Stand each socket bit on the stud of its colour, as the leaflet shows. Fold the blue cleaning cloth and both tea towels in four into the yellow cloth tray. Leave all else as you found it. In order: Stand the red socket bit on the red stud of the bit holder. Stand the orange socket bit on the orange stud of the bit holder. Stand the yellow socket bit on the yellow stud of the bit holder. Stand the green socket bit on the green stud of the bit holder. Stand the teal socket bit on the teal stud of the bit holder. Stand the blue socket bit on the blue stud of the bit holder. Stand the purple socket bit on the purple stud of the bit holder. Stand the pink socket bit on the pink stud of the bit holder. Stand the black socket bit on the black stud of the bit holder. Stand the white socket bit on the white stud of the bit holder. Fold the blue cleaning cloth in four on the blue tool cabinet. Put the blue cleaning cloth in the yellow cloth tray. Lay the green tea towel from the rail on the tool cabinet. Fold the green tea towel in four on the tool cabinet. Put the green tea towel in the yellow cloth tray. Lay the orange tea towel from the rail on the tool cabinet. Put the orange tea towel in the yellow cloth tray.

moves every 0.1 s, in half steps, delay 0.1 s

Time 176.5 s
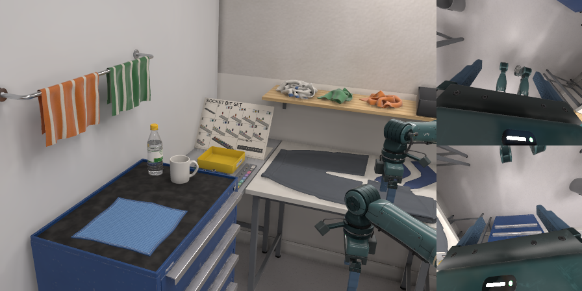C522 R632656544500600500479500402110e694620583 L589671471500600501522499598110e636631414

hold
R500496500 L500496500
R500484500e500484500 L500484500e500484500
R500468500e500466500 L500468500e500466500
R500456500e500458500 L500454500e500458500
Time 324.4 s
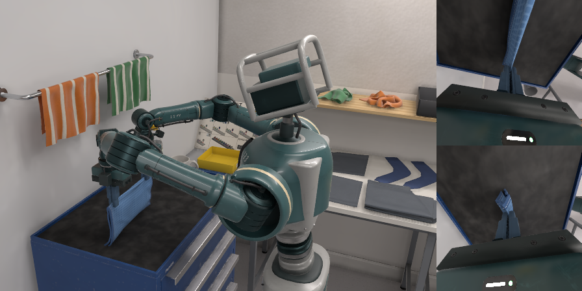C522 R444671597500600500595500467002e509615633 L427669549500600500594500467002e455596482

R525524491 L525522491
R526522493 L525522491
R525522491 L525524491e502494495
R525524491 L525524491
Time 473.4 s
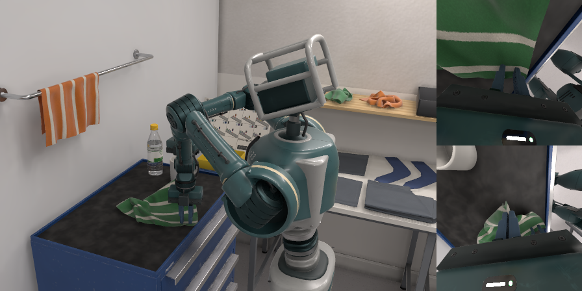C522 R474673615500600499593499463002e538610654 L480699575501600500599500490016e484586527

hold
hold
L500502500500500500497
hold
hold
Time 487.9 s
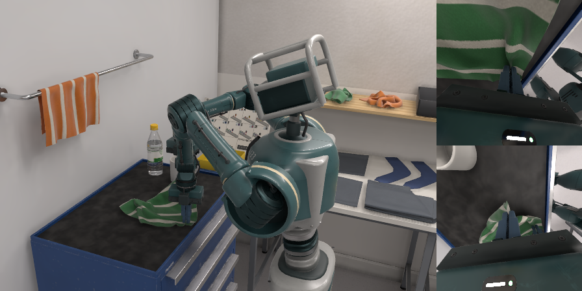C522 R474673615500600499593499463002e538610654 L480699576500600499599500486003e485587528

R498488496 L493466495
R497484495 L491454491502504499500
R496482493 L485452490
R495482491503502501500 L483454489500504500500
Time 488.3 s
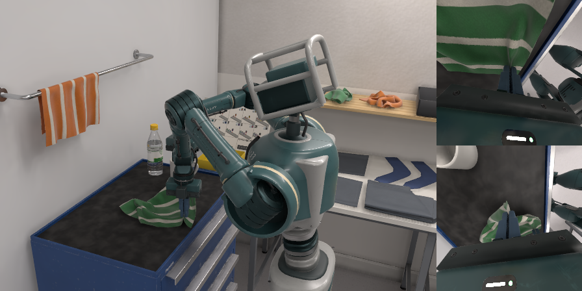C522 R474670614500600499593499463002e537609654 L478691574501600500599499484003e484583524

R495480491 L482456487500506500500
R497476490500500500500 L478456485500506500500
R496474488 L477458483
R495474487 L474458482500504500500
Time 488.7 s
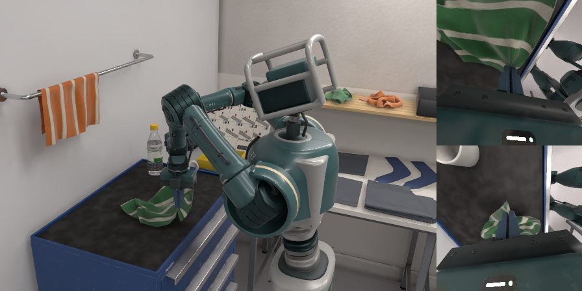C522 R473665612500600500593500463002e536606653 L474681571501600500598499480003e483578516

R493476488 L476458481500506500500
R494476489 L476458481500506500500
R496474488 L474458482498504501500
R496474488 L474458482498504501500
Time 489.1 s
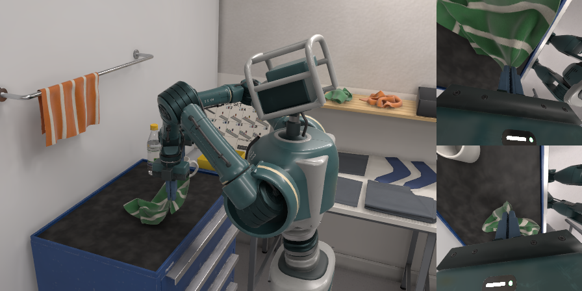C522 R472660609500600500593500462002e535604651 L468671567501600500597500476003e481574508

R495472487 L476458481500506500500
R495472487 L476460481499506498500
R496470484 L476458481500504500500
R496468484 L476458481500504500500
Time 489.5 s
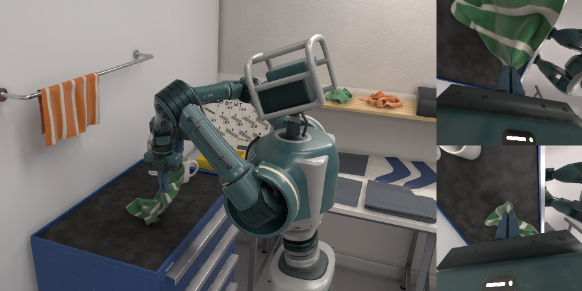C522 R471654607500600500593500462002e533601649 L463662563501600500596499472003e481571501

R496466484 L477460478500504500500
R496466484 L477460478500504500500
R496466484 L475460479500504500500
R496466484 L475460479500504500500e486502466
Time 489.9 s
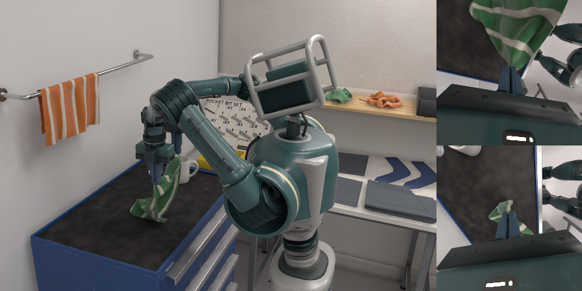C522 R470646603500600500593500463002e531598646 L458652558501600500595499469003e481569494

R496466484 L478460480498504501500e483508464
R496466484 L477460478498504501500
R497464486 L478458480500504500500
R495460487 L483456482500504500500e495502473
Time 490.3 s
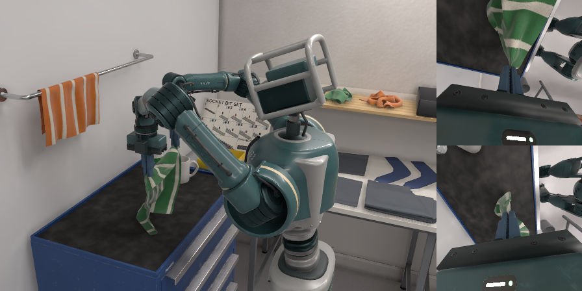C522 R469638599500600500593500462002e530594643 L453643554501600500594500466003e479569487

R495458487 L486454483500504500500e490508473
R495456487 L486454483e496502480
R496454488 L489452483
R497456490e501468477 L495454487500502500500
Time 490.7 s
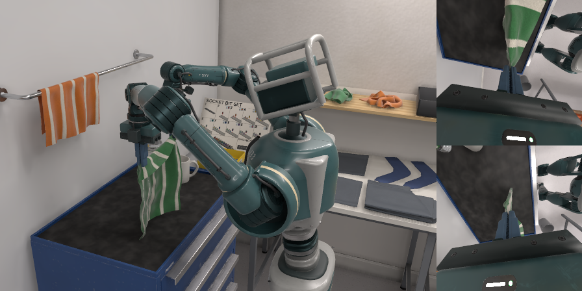C522 R468628596500600500593500463002e528590639 L450633550501600500593499464003e478570481

R497464495e507466478 L496462488
R497474495e505474484 L495472491
R498486496 L498486496
hold
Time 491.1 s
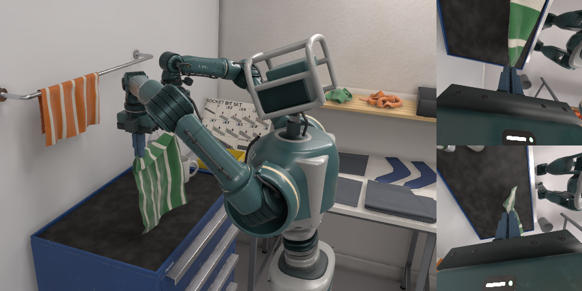C522 R467621595500600500593500462002e529584635 L449625547501600501593500463003e479568479

hold
hold
hold
hold
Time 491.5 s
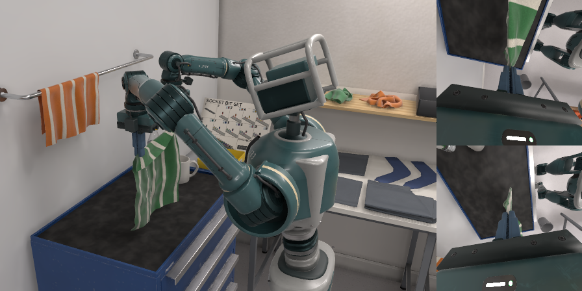C522 R467621595500600500593500462002e529583635 L449625547501600500593499464003e479568479

hold
hold
hold
hold
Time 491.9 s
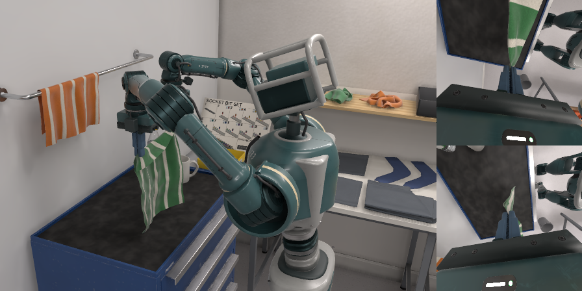C522 R467621595500600500593500462002e529583635 L449625547501600500593499464003e479568479

hold
hold
hold
hold
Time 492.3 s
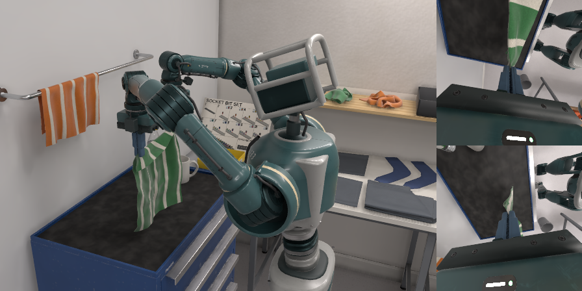C522 R467621595500600500593500462002e529583635 L449625547501600500593499464003e479568479

hold
hold
hold
hold
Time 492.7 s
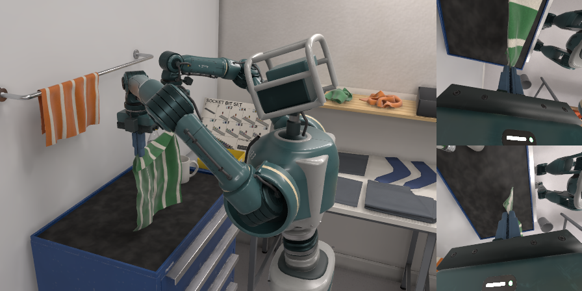C522 R467621595500600500593500462002e529583635 L449625547501600500593499464003e479568479

hold
hold
hold
R506504499 L505504497
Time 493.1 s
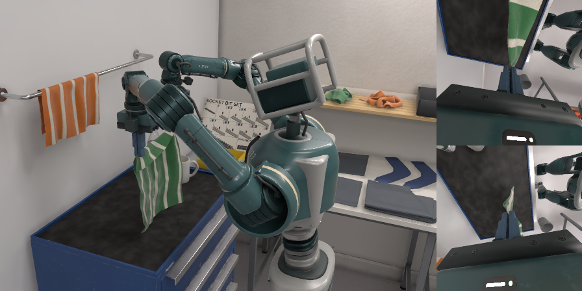C522 R467621595500600500593500462002e529583635 L449625547501600500593499464003e479568479

R513510495 L512508493498502501500
R521514493500498500500 L519514490
R523518492 L522518490
R517524493 L517522493
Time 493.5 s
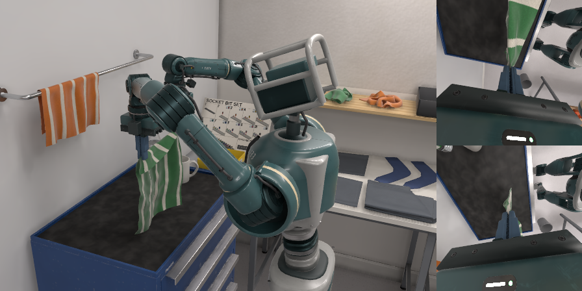C522 R471624594500600500593500463002e530584636 L452628546500600500593500463003e480568477

R508526498 L507526496
R496526505 L494528501
R485528506 L485526506
R477526508 L478524510
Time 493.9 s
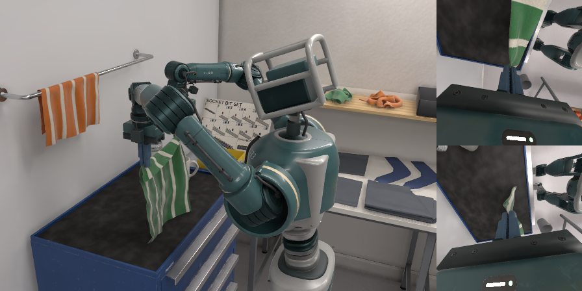C522 R472629594500600500593500463002e531586638 L452633545500600500593500463003e479568476

R473522510 L473524510
R472520511 L472522511
R470520512 L473522512e480522513
R472522511 L473522512e473528510
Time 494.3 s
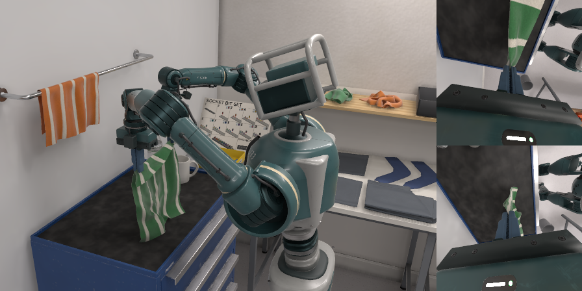C522 R466634596500600500593500463002e528588638 L447638548500600500593499463003e476571480

R472524511 L473522510e476526511
R473524510 L473524510
R476526511 L474526511
R474526511 L476528511
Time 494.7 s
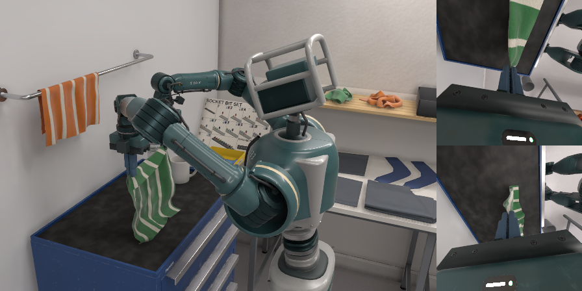C522 R460640598500600500593500463002e524591637 L441644550501600499593499463003e471577483

R473528510 L475526509
R475526509 L473526510
R475526509 L475526509e484526513
R473526510 L476526511e480534509
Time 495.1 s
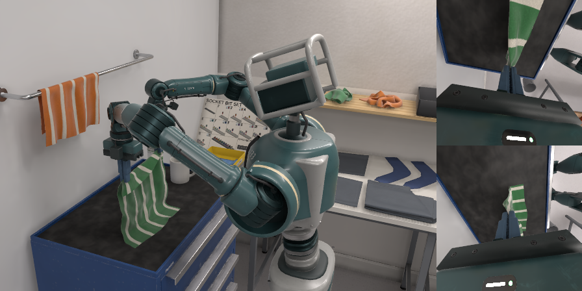C522 R454646600500600500593500463002e521595635 L435650552500600499593499463003e468581486

R473526510 L475526509e481532510
R476526511 L473526510
R476526511 L474528511
R474526511 L476528511
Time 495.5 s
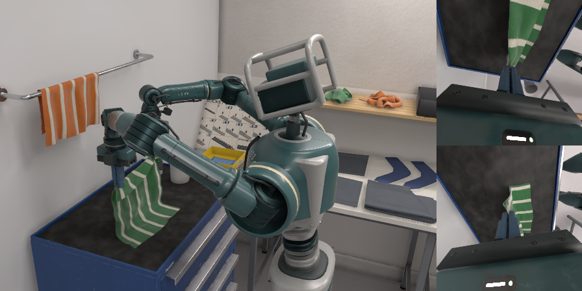C522 R448652603500600500593500463002e517598633 L429655555501600500593499463003e464588489

R473526510 L476526511
R475526509 L475526509
R475526509 L475526509
R475526509 L476526511
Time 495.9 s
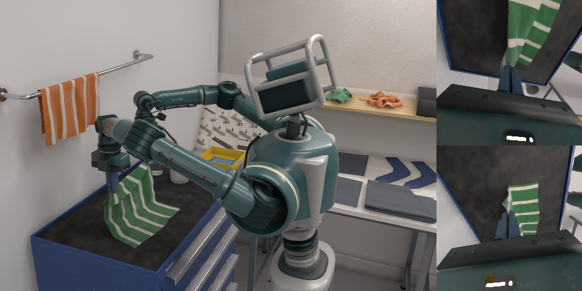C522 R443657605500600500593500463002e513602631 L424661557501600500593499463003e462593493

R473526510 L476528511
R474526511 L475528509
R475526509 L475526509
R477528508 L476526511
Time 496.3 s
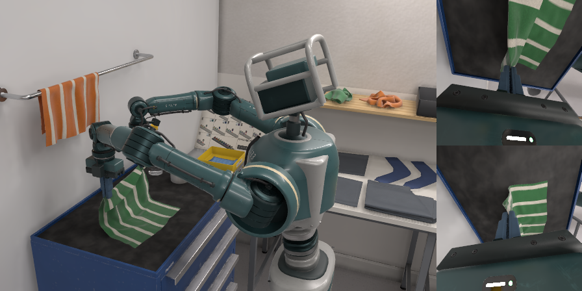C522 R437663607500600500593500463002e510606628 L418667559501600500593499463003e461599498

R478528510 L478528510
R482522509 L483524507e493530513
R487516505 L488516504e494524506
L494508501e497514504
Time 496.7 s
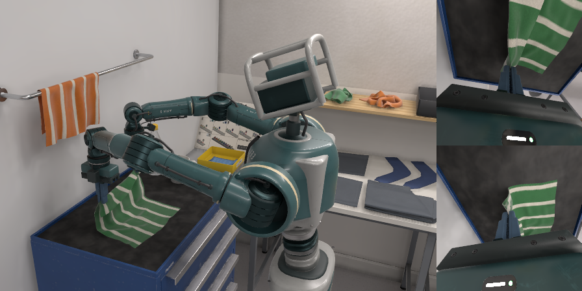C522 R433668609500600500593500463002e506611624 L414673561501600500593499463003e460606503

hold
R500498500
hold
hold
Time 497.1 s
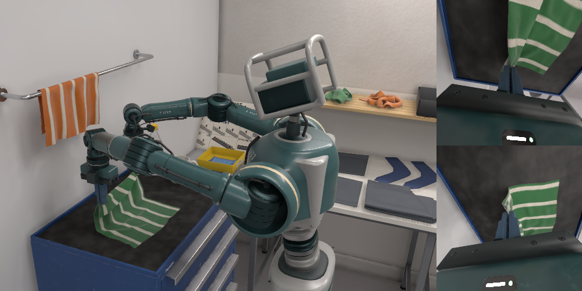C522 R432669609500600500593500463002e506612624 L414673561500600500593500463003e459607503

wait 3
R505504497499500498500 L504502498499500498500
R511506494498500496500 L507506496498500496500
R516510491496500493500 L512510493496500493500
R521514489495500491500 L518512491497500490500
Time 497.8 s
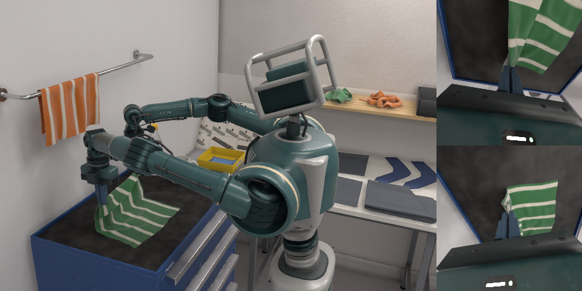C522 R433670609501600500593499463002e506612624 L414674561501600499593498463003e459608503

R525516487497500490500 L519512490497500490500
R525516487497500490500 L519512490497500490500
R523516488495500491500 L519512492497500490500
R522516490495500491500 L516512491496500493500
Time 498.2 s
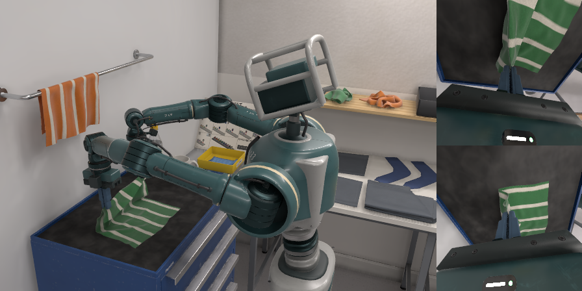C522 R438673606508600497593491463002e506613625 L418676558509600497592491463003e459609502

R521516489497500490500 L518512491496500493500
R523516488498500492500 L518512491496500493500
R523516488496500493500 L516512491498500492500
R522516490496500493500 L516512491498500492500
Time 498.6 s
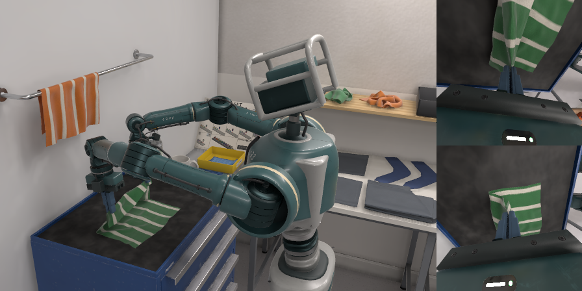C522 R443677603514599494592485464002e507615627 L422679557514599494592485463003e458610501

R522518490497500490500 L518512491496500493500
R524518489497500490500 L518510491496500493500
R523516488496500493500 L516510491498500492500
R521516489497500495500 L516512491498500492500
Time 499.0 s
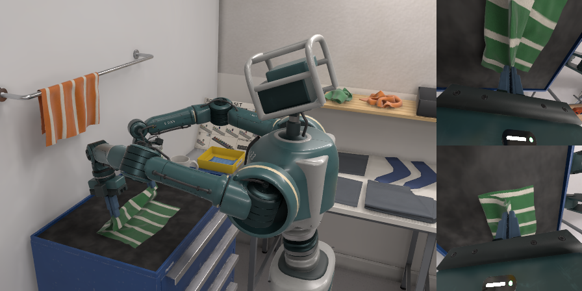C522 R448681601521598492591478464002e508617628 L426682555520598492591479464003e457611500

R519516490497500495500 L516512491496500493500
R520518491498500492500 L516512491496500493500
R522518490498500492500 L516512491497500495500
R521518489497500495500 L516512491497500495500
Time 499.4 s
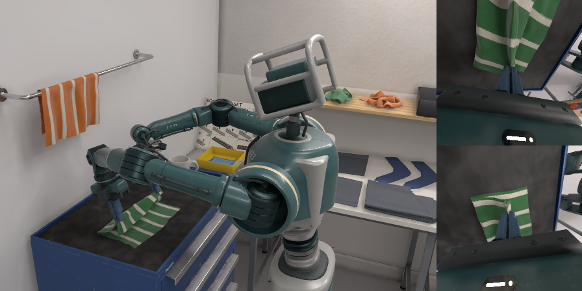C522 R453684599525596490589473464002e508619630 L429684553525596490589473464003e457613499

R519518490497500495500 L516510491499500494500
R520518491496500493500 L516510491499500494500
R520518491496500493500 L514514492497500495500
R519520492 L512516493
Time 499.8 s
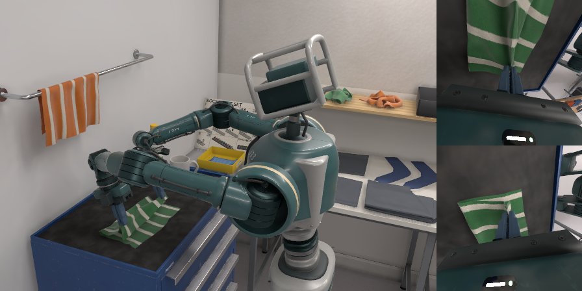C522 R457688596529595488588468465002e509621631 L433687551529595488588468465003e456614497

R512522496502500504500 L507520496502500504500
R505524497506500511500e507494510 L502522499506500511500
R504520498507500512500 L502520499505500513500
R502514499503500510500 L500516500503500510500
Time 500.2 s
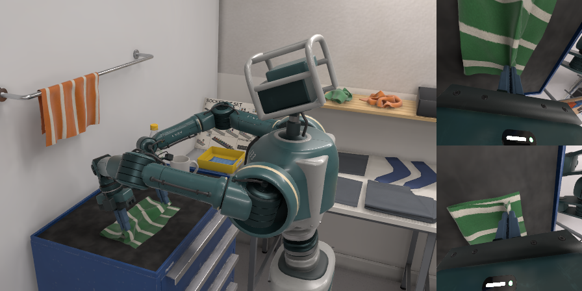C522 R460694595527596489589471465002e510622633 L434691550527596489589471464003e456614495

R500508500501500506500 L498508501502500504500
L498502501
hold
hold
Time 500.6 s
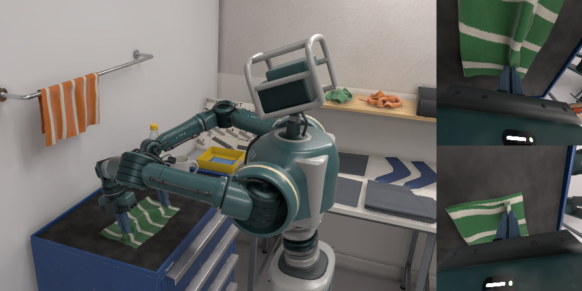C522 R460695595522597491590476464002e511621634 L434693550523597491590475464003e456613494

hold
R500498500498500496500 L500494500497500495500
R502496499498500492500 L500488500495500487500
R503496501496500488500 L500484500491500480500
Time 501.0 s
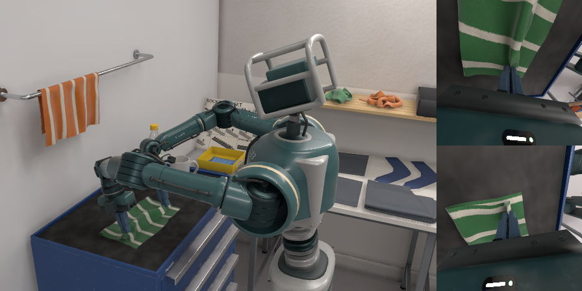C522 R460695595524597490590474464002e511621634 L434692550526596489589472464003e456614495

R501496502494500485500 L502482499489500474500
R501496502494500485500 L504482500488500470500
R503496501494500485500 L506486499488500470500
R504496500494500485500 L507490496488500473500
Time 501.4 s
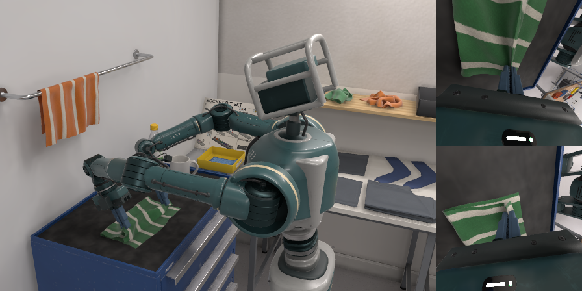C522 R461694595534593486586464466002e509623631 L435689550545588482581452467003e457620503

R504496498494500485500 L509492495488500473500
R502496499496500488500 L507496496491500480500
R502498499496500493500 L505498497497500490500
R502498499498500496500
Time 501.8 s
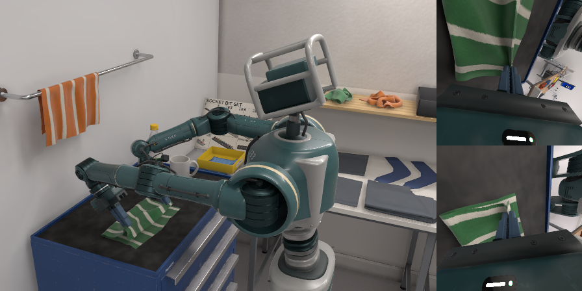C522 R461693595543589483582454467002e507625628 L436687549559577477572437471003e462632516

hold
R500500500 L498500501498500501500
hold
hold
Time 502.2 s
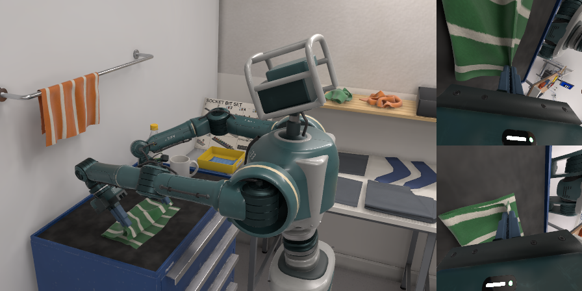C522 R462693595544588482582453467002e506626628 L436687549559577476572436471003e463632517

hold
hold
L500500500
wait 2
R500502500 L500504500
R500506500 L498508501
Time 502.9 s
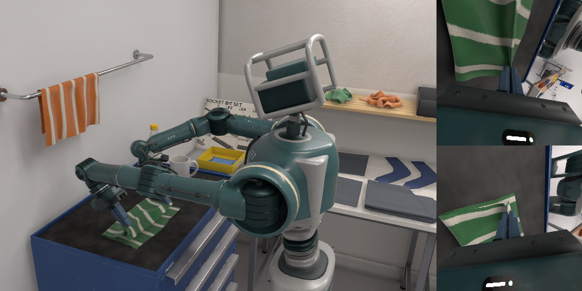C522 R462693595544588482582453467002e506626628 L436687549559577476572437471003e463633517

R498510501 L497514504501500502500
R497512504 L497520504502498504500
R497512504502498504500 L493524504505500509500
R495512503504498512500 L488522504507500517500
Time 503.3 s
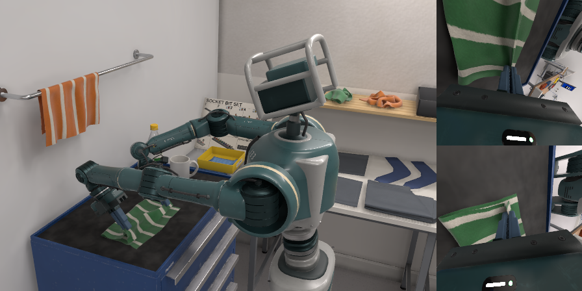C522 R461695596543588483582453467002e506627627 L436691550557579477573438471003e464635518

R495510503508500519500 L487520505511500524500
R495506503507502521500 L488516507512500527500
R495504503508500523500 L489514506512500530500
R496506502510500522500 L493510504513500532500
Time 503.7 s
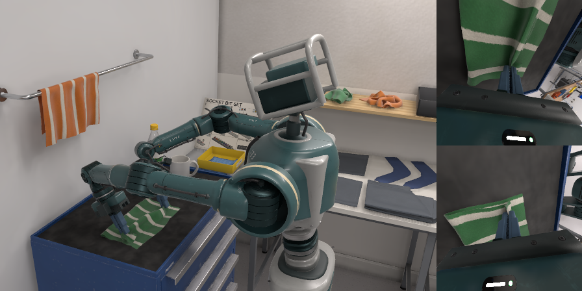C522 R460697596530594488588467465002e509625631 L433695551541589483583455467003e458626508

R498504501509500520500 L495506503514500531500
R498502501507500521500 L496504502513500529500
R498502501506500520500 L498504501511500524500
R498502501505500513500 L499502503508500519500
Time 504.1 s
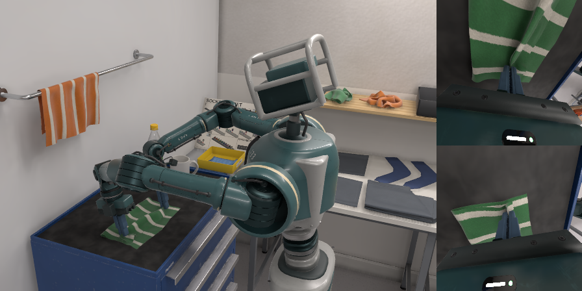C522 R459698596515599494592484464002e512621636 L432696551520598492591479464003e456616496

R498500501504500507500 L498502501504500512500
L500502500502500504500
R500500500 L500500500
hold
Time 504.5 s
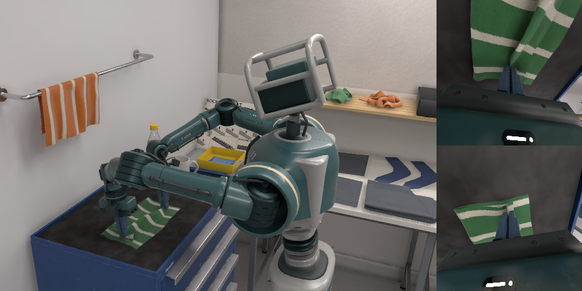C522 R459698596510599496592489463002e514620637 L432697551513599495592486464003e456613493

hold
R500502500501500502500 L500502500501500502500
R500504500503500505500 L502504499503500505500
R502506499505500509500 L502506499504500512500
R503508501504500512500 L501506497504500516500
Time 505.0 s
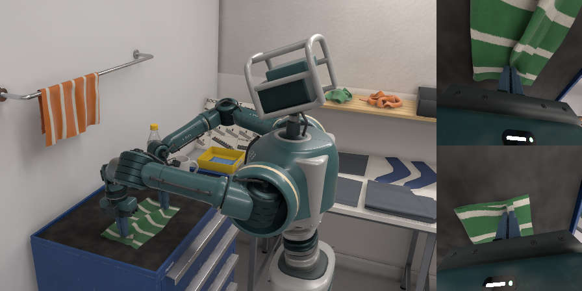C522 R459699596508600497593492463002e514620637 L432697551510599497592489463003e456612492

R502508499504500512500 L501506497505500513500
R502506499502500508510 L502506499505500509510
R504508500502500504500 L504506498503502505500
R504508500501500502511 L504506498501500502508
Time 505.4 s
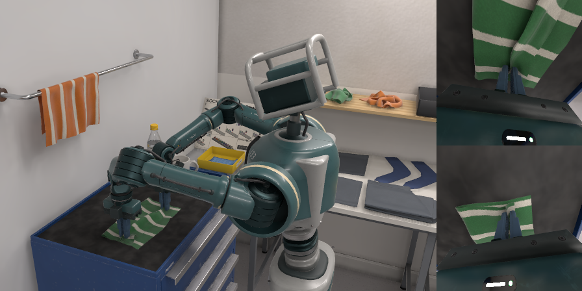C522 R460699596500600500593500463010e515618639 L432698551501600500593499463012e456609490

R506508499 L504506495
R510508497499500498505 L506506494499500498506
R512508496 L509506495
R510508497499500498507 L511506494499500498506
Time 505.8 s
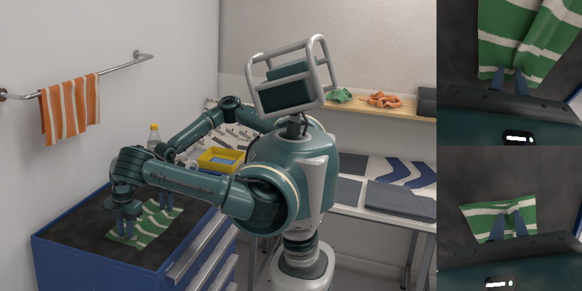C522 R461699596499600500593500463021e516618639 L433698550500600500593500463021e456608489

R510508497 L509506495
R510508497501500497503 L509506495500500500504
R510508497 L509506495
R508508498500500500500
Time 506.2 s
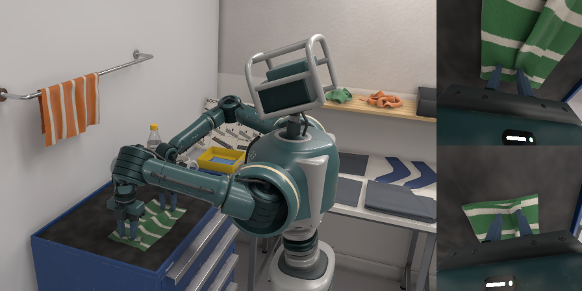C522 R462699595500600500593500463030e516618640 L435698550500600500593500463031e456607488

L503506496
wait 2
R502504499 L500502500
R502502499 L500500500
R502500499 L502498499
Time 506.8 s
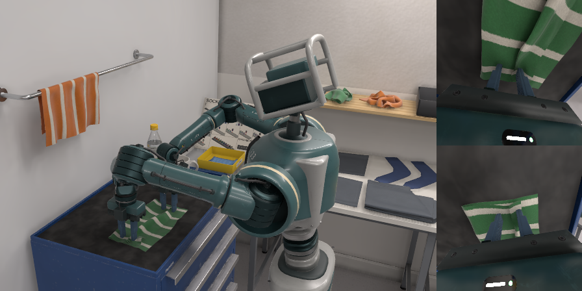C522 R463699595500600500593500463030e517617640 L436698549500600500593500463031e456607487

R504500498
R507500496 L505498497
R509500495 L509498495
R512500496 L511500494
